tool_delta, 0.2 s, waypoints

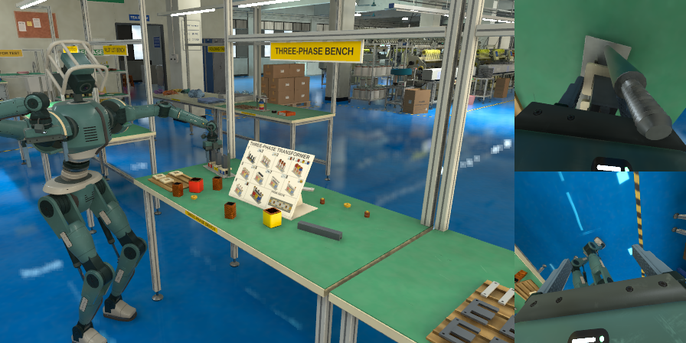R -751 382 1341, 0 100 1, -80 1 -60, 110. L -271 650 2285, 0 100 0, 84 0 54, 58. Base. Camera 1506, 0 30 95, 100 0 0

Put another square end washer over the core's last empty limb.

R500500500 L500500504500500500494 B500500500
